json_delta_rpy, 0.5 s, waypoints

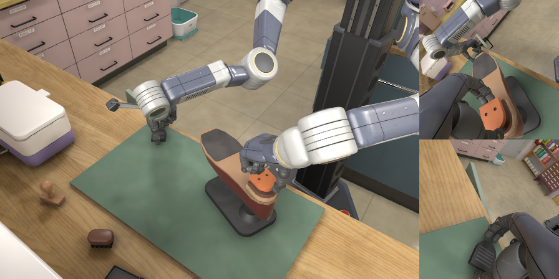R 546 -241 25, 0 0 -100, -69 -72 0, 55, tips 15 12 124, 24 82 125, 6 82 125, -10 40 66, -21 39 60. L 568 159 179, 0 0 -100, 18 98 0, 46, tips 15 -15 124, 23 -75 126, 7 -77 125, -10 -41 59, -22 -41 54. Base. Camera 969 412 718, -51 -52 -69, -72 69 0

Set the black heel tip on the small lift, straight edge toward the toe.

{"right": {"position": {"x": 0.0, "y": -0.2, "z": -0.2}, "grip": 0.43, "thumb": {"thumb_x": 0.5, "thumb_y": 5.0, "thumb_z": 0.0}, "index": {"index_x": 0.0, "index_y": -8.5, "index_z": 0.0}, "middle": {"middle_x": 1.0, "middle_y": -7.3, "middle_z": 0.2}, "ring": {"ring_x": 0.0, "ring_y": 0.0, "ring_z": 0.1}, "little": {"little_x": 1.0, "little_y": -0.1, "little_z": -0.7}}, "left": {"position": {"x": -0.3, "y": 0.1, "z": -8.0}, "grip": 0.32, "thumb": {"thumb_x": 0.2, "thumb_y": -2.4, "thumb_z": -0.1}, "index": {"index_x": 0.0, "index_y": 0.9, "index_z": 0.0}, "middle": {"middle_x": -0.6, "middle_y": 1.2, "middle_z": -0.2}, "ring": {"ring_x": 0.1, "ring_y": 0.3, "ring_z": -0.6}, "little": {"little_x": 0.1, "little_y": -1.0, "little_z": -0.2}}, "base": {"forward": 0.0, "left": -0.1, "turn_left": 0.0}}
